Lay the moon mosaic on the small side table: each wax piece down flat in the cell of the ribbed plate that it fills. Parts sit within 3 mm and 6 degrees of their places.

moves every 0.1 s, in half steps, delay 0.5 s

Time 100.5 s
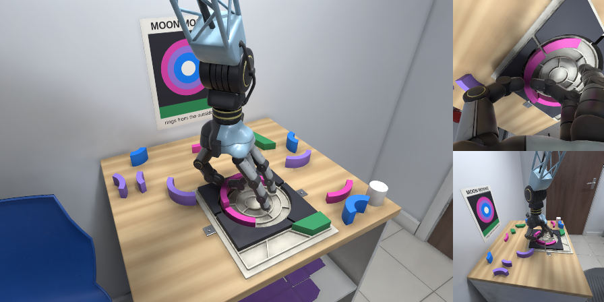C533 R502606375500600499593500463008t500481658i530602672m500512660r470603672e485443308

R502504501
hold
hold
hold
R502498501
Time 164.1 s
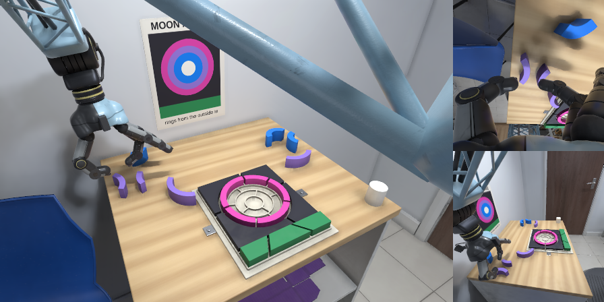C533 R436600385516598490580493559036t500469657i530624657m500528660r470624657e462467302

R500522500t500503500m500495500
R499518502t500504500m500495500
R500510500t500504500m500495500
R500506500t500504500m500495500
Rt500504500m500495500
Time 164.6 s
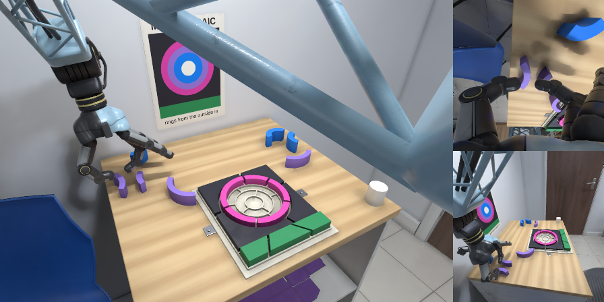C533 R436605385516598489581493559023t500474658i530624657m500521660r470624657e462470304

Rt500504500m500495500
Rt500504500m500501500
Rt500501499i500499501m500498499r500499501
Rt500501498i500495504m500496497r500493506
Ri500493506
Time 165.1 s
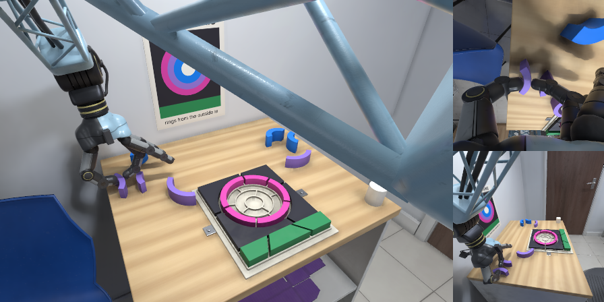C533 R436609385516598489581493559011t500479658i530624657m500514660r470624657e461473304

Rt500502499i500492506m500495498r500492506
Ri500493506r500492506
Ri500493505r500492506
R500496500i500493505r500492505
R500488500i500492505
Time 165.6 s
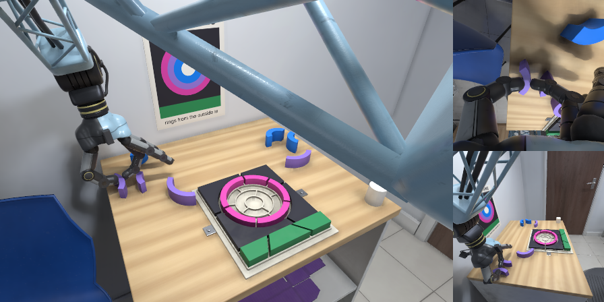C533 R436609385516598489581493559009t500481658i530622659m500512660r470621660e461473305

R502470501e502484490
R502456501i500496503r500498501e503476486
R500452500500502500500i500498501m500497499
R503460497i500501499r500501500
R514474497500504500500i500503498r500502499
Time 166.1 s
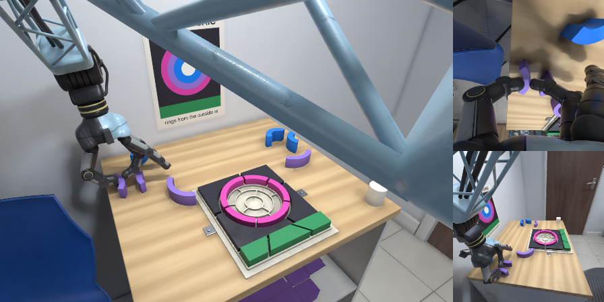C533 R436608385516598489581493559008t500480658i530611667m500512660r470609669e461473305

R530488494499506502500r500503498
R557498491499512502500i500503499
R581500488497518501500
R603500483497524501500
R615498479499526502500i500501499r500501500
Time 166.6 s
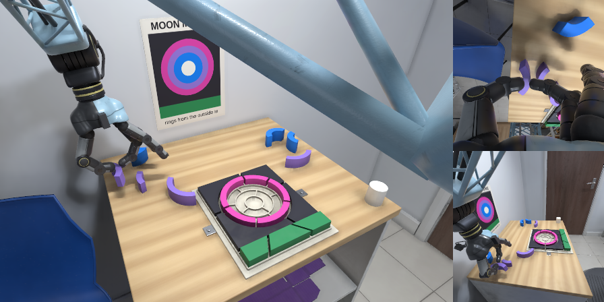C533 R437598385516598489581493558008t500480658i530606670m500511660r470607670e462467302

R624498478499528502500e535454503
R624498478499528502500
R621500479497528501500i500499500
R623500480497528501500
R624500478499528502500t500503498i500498501m500496498r500499500
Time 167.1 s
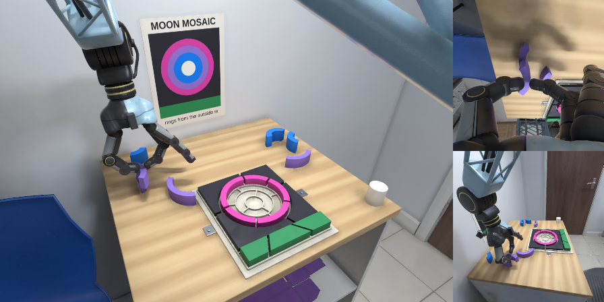C533 R456598381512598486589495544008t500480658i530610668m500511660r470610668e468458302

R624500478500528500500t500503499i500498501
R622498477500528500500r500498501
R622500477497528501500i500498501r500498501e548476526
R619500478499528502500i500500501m500497499r500499501e549480529
R612504480499526502500i500501500r500501500e548484531
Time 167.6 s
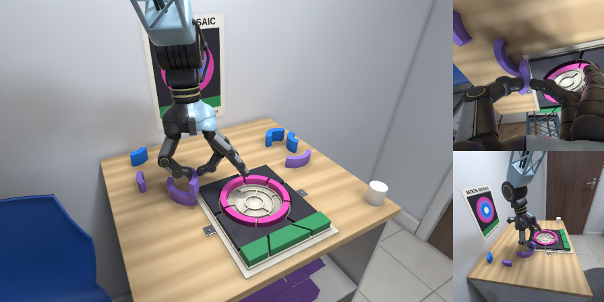C533 R488597375506598483598498520008t500480658i530610668m500511660r470610668e479446305

R592504483500520500500i500502499r500502499
R569506487500514500500m500496498
R540504491500510500500
R521502495
hold
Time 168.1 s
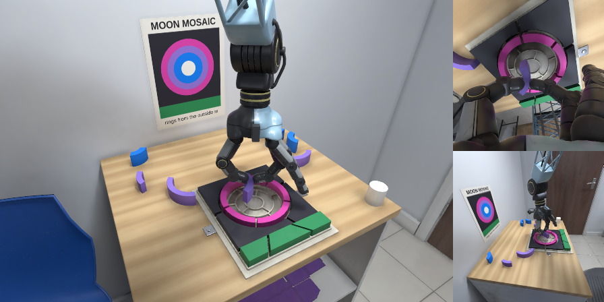C533 R519598368499599483600500494008t500481658i530609669m500512660r470608669e493438312

hold
hold
hold
hold
hold
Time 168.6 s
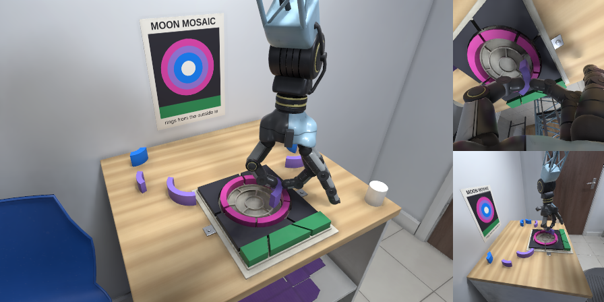C533 R532599366497599483599501484008t500481658i530610668m500512660r470610668e501437317

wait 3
R500500500501500498500
R500500500503500497500
R501506498507500494500
R501510498508500490500
R498518499507500492500
R498520499
R500520500
R502514501
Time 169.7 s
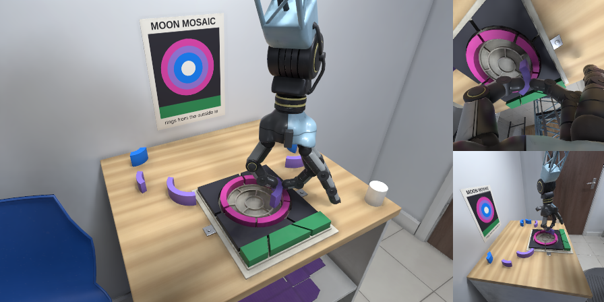C533 R532599366498599484599499484008t500481658i530610668m500512660r470610668e500437316

R500512500
R501510498
R501508498
R500506500
R500504500
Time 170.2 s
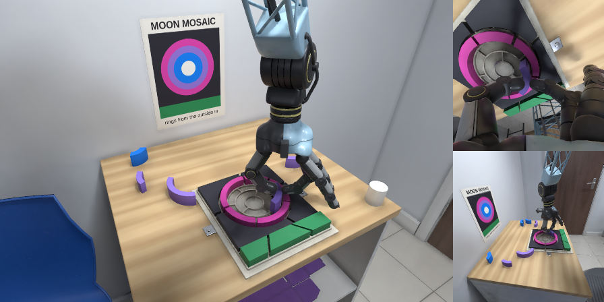C533 R532603366503599488599495484008t500481658i530610668m500512660r470610668e497439316

R500504500
hold
hold
hold
R500500500t500501499m500498499
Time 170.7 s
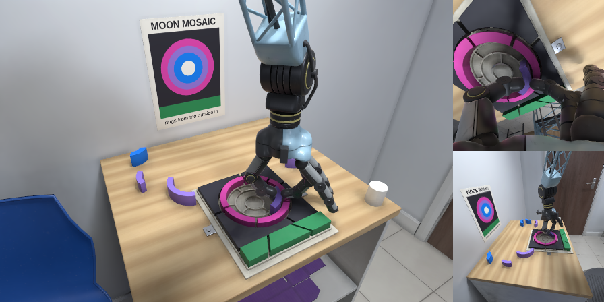C533 R532606366503599488599495484008t500481658i530610668m500512660r470610668e497440318

R500498500t500501500m500499500
Rt500499500m500501500
R500498500
R500496500t500498500m500502500
R500490500t500496500i500506496m500506500r500506496
R502480501500502500500t500494500i500510493m500509500r500510493
R504472506500504500500t500491500i500511492m500511499r500511491
R510476519502512501500t500490500i500508493m500511500r500508493
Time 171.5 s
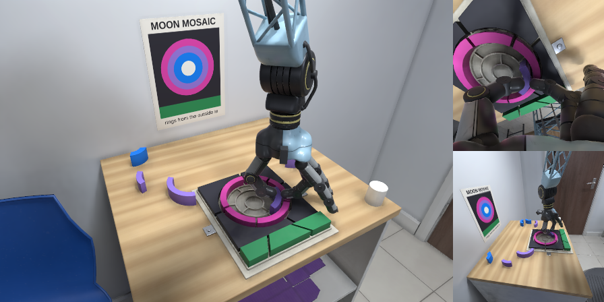C533 R532606366503599488599495484008t500481658i530610668m500512661r470610668e497441318

R521484536503522499500i500505495m500508500r500505495
R533492559504538500500t500496500i500503497r500504497
R542496582506550500500t500499500
R552500596508560501500e510544548
R556500602508564501500t500501500e509550550
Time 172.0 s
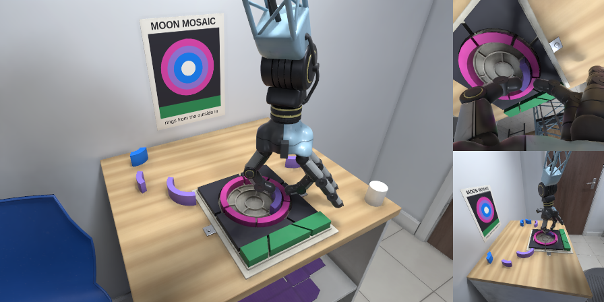C533 R533602366503599488598495483023t500475658i530619662m500521660r470619662e497438316

R554500601509564499500i500505496
R552500596510562497500
R541500579510550497500i500503497
R531502559507538498500
R518502537504522500500
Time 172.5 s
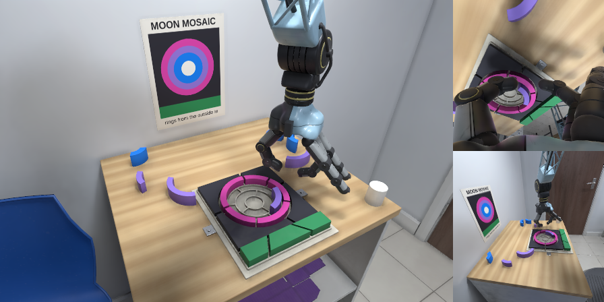C533 R542600383500600492585496448037t500468658i530621660m500528660r470625657e499444323

R508502518503510499500
hold
hold
hold
hold
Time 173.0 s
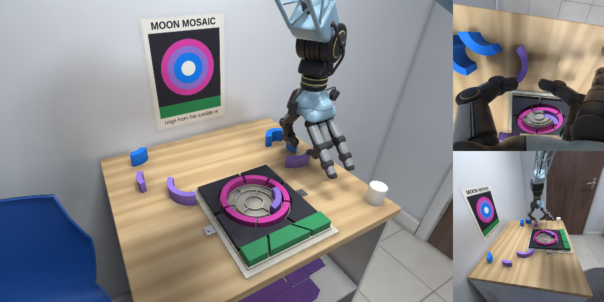C533 R554600406500600499549499413036t500469658i530625657m500529660r470625657e501457334

hold
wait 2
R502504501t500504500m500496500
R502510501500502500500t500505500m500495500
R502516501m500495500
R501518498t500504500m500495500
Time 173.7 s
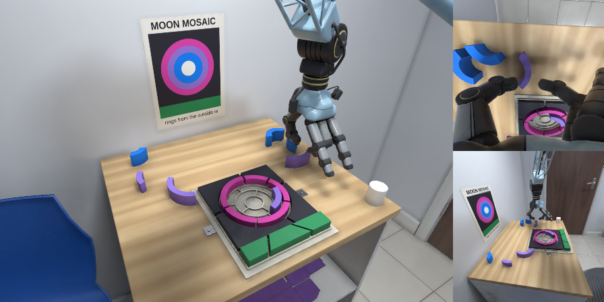C533 R555600408500600500545500411036t500469658i530625657m500529660r470625657e501458335

R501520498m500495500
R500520500t500503500m500495500
R500518500t500503500m500495500
R500516500t500504500m500495500
R500512500t500504500m500495500
Rt500504500m500495500e497510503
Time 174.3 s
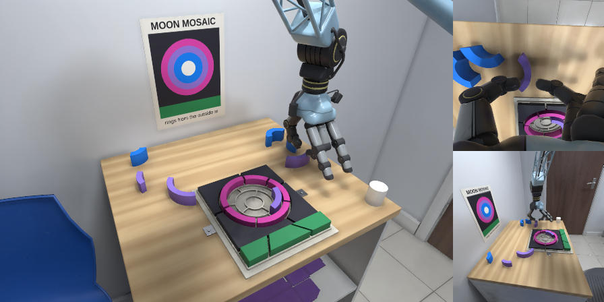C533 R555603408500600500545500411026t500474658i530625657m500523660r470625657e501460336

R500502500t500505500m500495500
Rt500505499m500495500
Rt500502499m500500499
Rt500501498i500498502m500497498r500499501
Rt500502498i500493506m500495497r500495504
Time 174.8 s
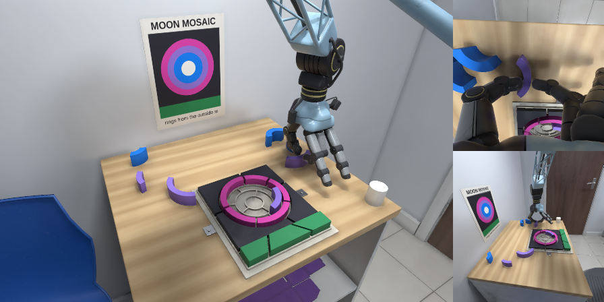C533 R555608408500600500545500411014t500478659i530625657m500515660r470625657e502462338

Ri500493506r500493506
Ri500492506r500493506
R500496500i500492506r500492506
R500486500i500492506r500495504
R501468498i500492505
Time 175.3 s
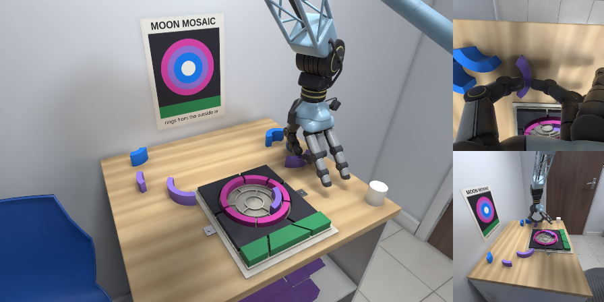C533 R555608408500600500545500411008t500481658i530624658m500512660r470624658e501463338

R501450498r500497502
R500442500i500496502r500499500
R500446500
R499462497497494501500i500498501r500498501
R494480493497484501500r500494503
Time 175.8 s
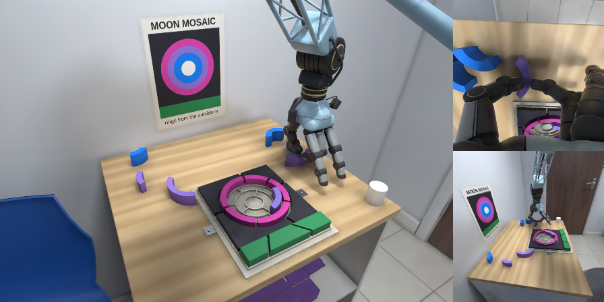C533 R555606408500600500545500411008t500481658i530612667m500512660r470614666e501462337

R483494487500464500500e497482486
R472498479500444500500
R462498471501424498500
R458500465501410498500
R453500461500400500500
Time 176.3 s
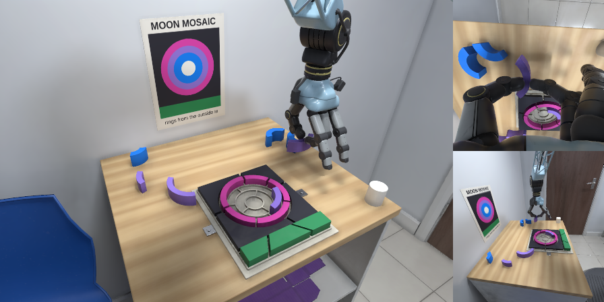C533 R555594408500600500546500411008t500481658i530606670m500512660r470612667e502454332

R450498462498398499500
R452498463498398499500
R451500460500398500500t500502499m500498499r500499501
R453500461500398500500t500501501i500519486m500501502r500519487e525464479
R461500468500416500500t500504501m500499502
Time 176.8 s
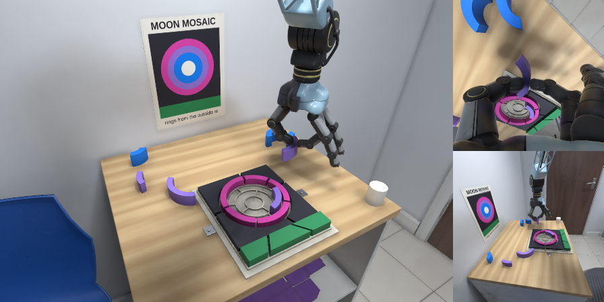C533 R547594402500600500586500450008t500481658i530605671m500512660r470606670e503446327

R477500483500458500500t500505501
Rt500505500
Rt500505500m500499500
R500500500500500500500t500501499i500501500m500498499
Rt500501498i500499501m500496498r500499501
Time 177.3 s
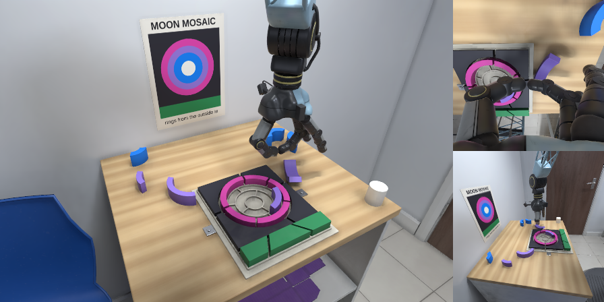C533 R535594392500600500591500541002t500483657i530609668m500508658r470610668e510435321

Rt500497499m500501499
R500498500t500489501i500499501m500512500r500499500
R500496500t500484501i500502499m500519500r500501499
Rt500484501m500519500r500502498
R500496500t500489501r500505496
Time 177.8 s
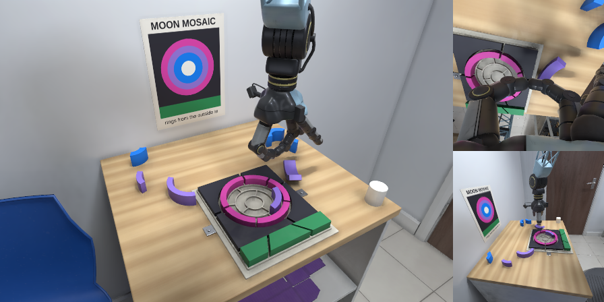C533 R531594389500600500582499558000t500488658i530625656m500508660r470624657e511433320

R500496500
R500496500t500498500r500502498
R500496500t500499499
R500496500t500500499
hold
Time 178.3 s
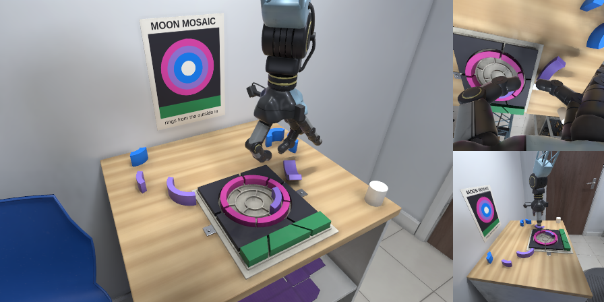C533 R531593389500600500582499558030t500472659i530624657m500526660r470622659e511433320

hold
hold
hold
hold
hold
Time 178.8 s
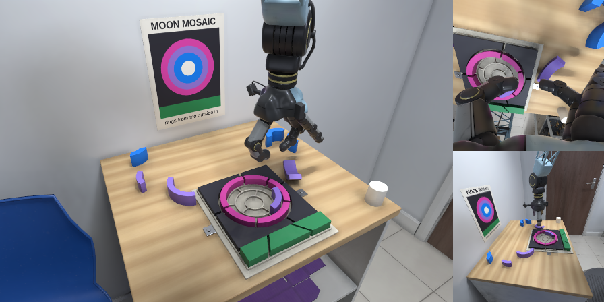C533 R531592389500600501582499558037t500469658i530624658m500529660r470625657e511432319

hold
hold
Rt500499502m500501502
Rt500489511m500513512
Rt500467520m500535519
Rt500448516m500551515
Rt500455508m500545506
Rm500526499
Rt500485497m500510498
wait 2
R502498501500496500500t500501500m500497500
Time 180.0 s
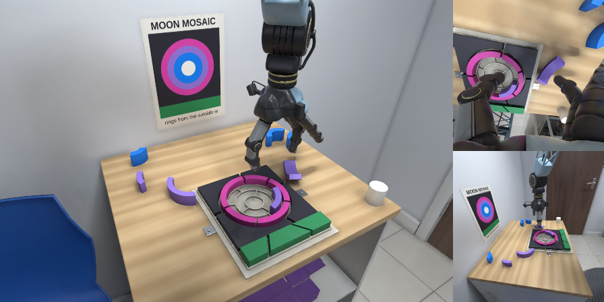C533 R531592389500600500582499558120t500430679i530624658m500573680r470625657e511432319

R504494501502490501500t500506500m500494500
R506490507506476502500t500509500m500491500
R510488508507458505500t500510499m500490499
R513492511508446507500t500509499m500490499
R514496514509440510500t500508500m500490500
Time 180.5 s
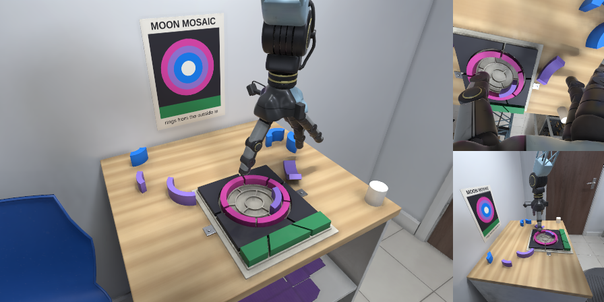C533 R531592389500600500582499558152t500408676i530624658m500590678r470625657e511432319

R516498514509436510500t500507500m500490500
R516498514507438511500t500507499m500489500
R516500514504440512500t500507499m500489500
R516502514504440512500t500507499m500489500
R516502514503434516500t500508500m500489500
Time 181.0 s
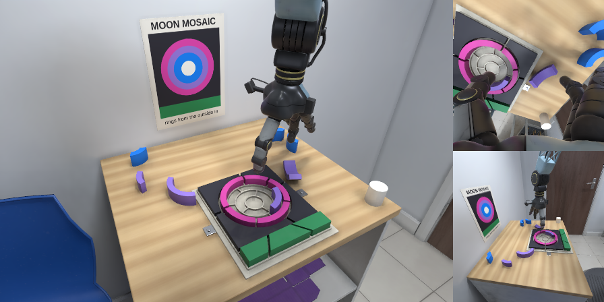C533 R533590392495600505558498582130t500421676i530624658m500574678r470625657e521428320

R517500517500428517500t500508500m500489500
R519500522498422516500t500509500m500488500e575532539
R519502524496414518500t500509500m500488500e566546546
R518502526490406520500t500510500m500488500e559560554
R519502529487402519500t500510500m500495500
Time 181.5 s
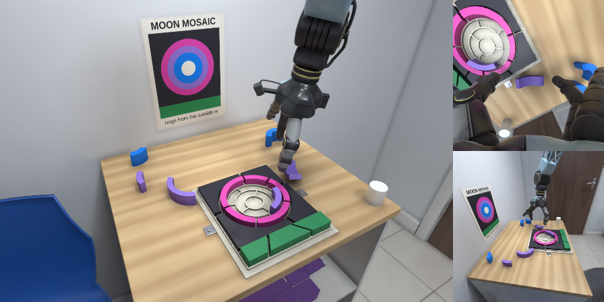C533 R536590395482598504504496600103t500431676i530623658m500558678r470625657e543426326

R517502528486402516500t500509500m500495500
R514504525482406513500t500509500m500496500
R512504524482416508500t500510500
R508506520485432505500t500511500m500498500
R504510512489450502500t500502500i500500499m500495499r500498502
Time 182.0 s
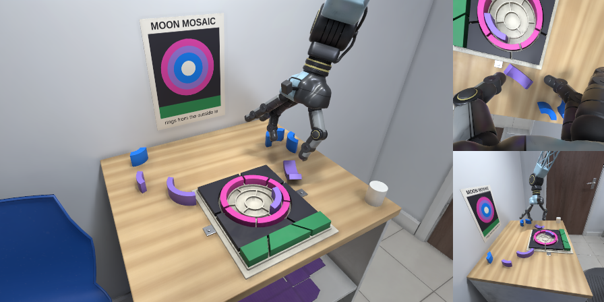C533 R541590401472594481432494573074t500444676i530623658m500541678r470625657e562436336

R504518506494472500500t500501500i500501499m500499500r500499500
R501526503496488499500t500502500i500502498m500501500r500499500
R500530500499496497500t500501500m500501500r500501499
R500526500t500504499i500501499m500495499r500497503
R500516500t500502500i500503497m500501500r500501500
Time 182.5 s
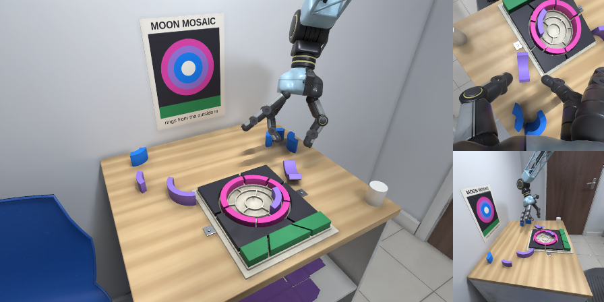C533 R545590407488587453401490508056t500457676i530623658m500537678r470625657e565455350

R500508500m500499500
Rt500502501i500505496m500503501
Rt500502500
hold
Ri500501499
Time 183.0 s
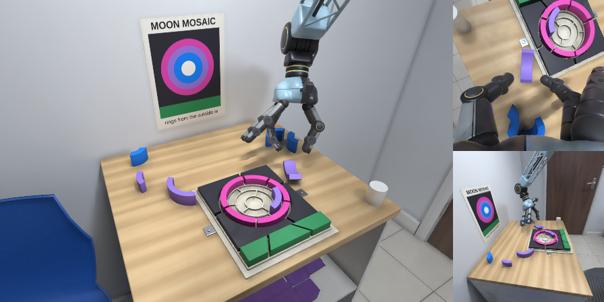C533 R545596407493586450400491499053t500458676i530621660m500535677r470624657e563462354

hold
hold
hold
hold
hold
hold
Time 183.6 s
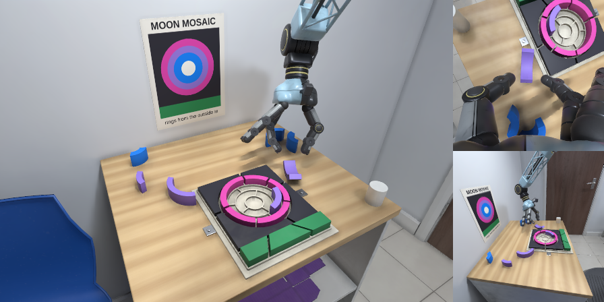C533 R545597407493586450400492499051t500461676i530625657m500536678r470625657e563463354

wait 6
R500504500
R500510500
R500516500
R500524500
R500530500
R501534498
R501532498
R500526500
R500520500
R500512500
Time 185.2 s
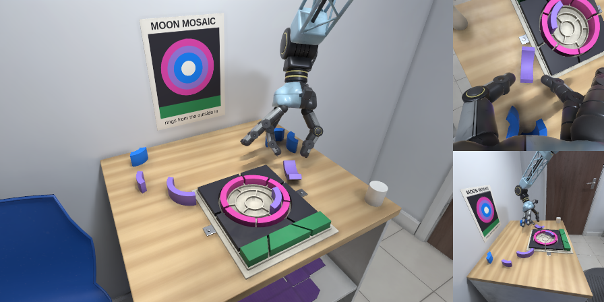C533 R545601407493586450400491499051t500461676i530625657m500536678r470625657e563465355

hold
R500500500
hold
hold
Rt500501500m500498500
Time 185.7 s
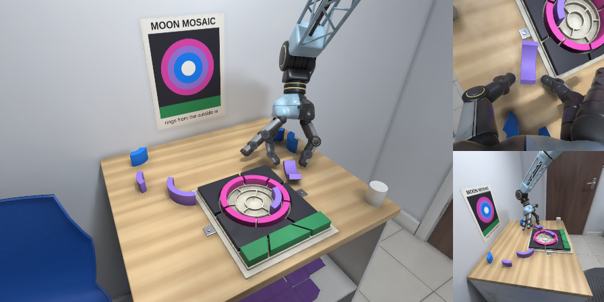C533 R545608407493586450400491499051t500461676i530625657m500536678r470625657e563470357

Rt500505500m500495500
Rm500495500
Rt500505500m500495500
Rt500505500m500495500
Rt500505500m500495500
Rt500505500m500495500
Rt500505500m500495500
Rt500505500m500495500
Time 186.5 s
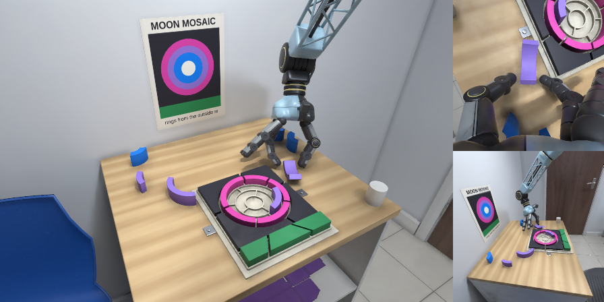C533 R545609407493586450400492499044t500464676i530625657m500532678r470625657e563470357

Rt500505500m500499500
Rt500502499i500499501m500496498
Rt500504499i500495505m500491497r500496503
Rt500504498i500493506m500489496r500492507
Rt500505498i500491507m500490497
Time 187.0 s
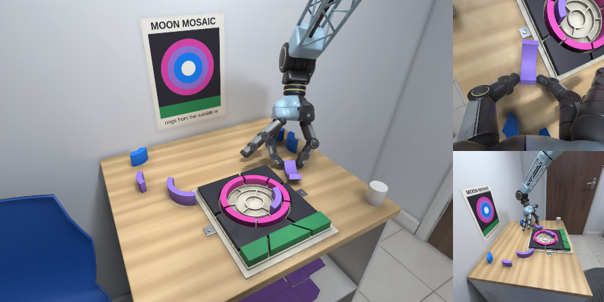C533 R545609407493586450400491499031t500471676i530625657m500525678r470625657e563470357

Ri500491507r500492506
Ri500494504r500492506
Ri500497502r500492506
Rr500492505
hold
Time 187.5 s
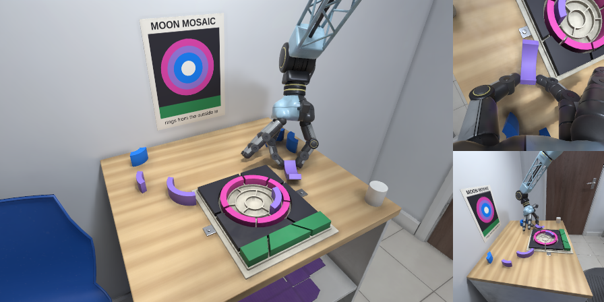C533 R545609407493586450400491499028t500473676i530620661m500524678r470621660e563470357

hold
Ri500502498r500495503
Rr500494503
hold
R500498500
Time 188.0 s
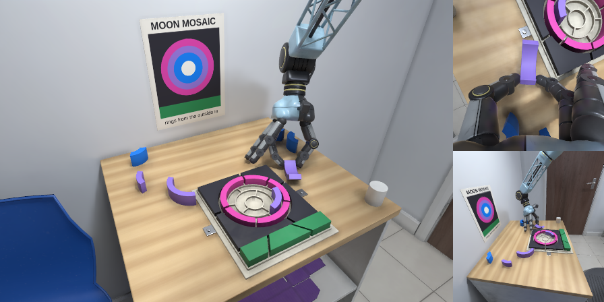C533 R545609407493586450400491499028t500472675i530606672m500523678r470609669e563470357

R500496500t500506499r500496501
R500490500
R500484500r500496502
R500474500
R500464500
R500458500
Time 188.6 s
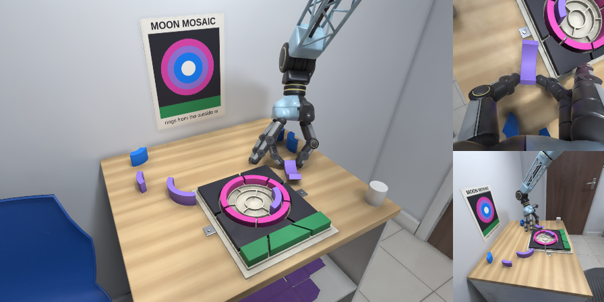C533 R545609407493586450400491499028t500472675i530602674m500523678r470600674e563470357

R500454500e494472487
R501456498
R500462500
R500470500
R500478500
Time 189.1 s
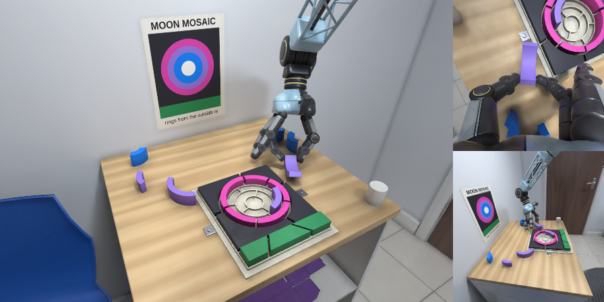C533 R545603407493586450400491499028t500473676i530602674m500523678r470595676e563466356

R500486500
hold
R500498500
hold
hold
